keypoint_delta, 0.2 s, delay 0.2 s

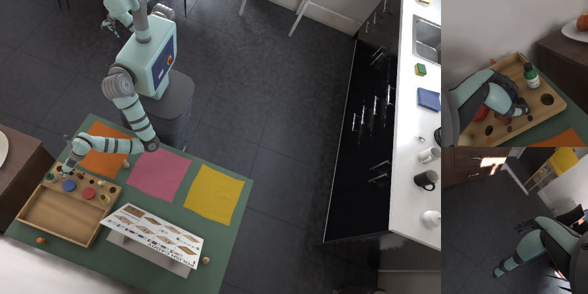R -423 1293 1288, 15 99 -5, -93 16 33, 81, tips 13 -10 103, 18 89 104, 3 90 105. L -485 1312 436, -35 93 11, 29 0 96, 35, tips 13 -16 105, 17 -63 106, 4 -63 106. Base. Camera 2214, 17 89 42, 98 -19 0

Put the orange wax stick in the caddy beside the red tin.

R500500500 L502451476492499497500499486t500501500i500500500m500500500 B500500500
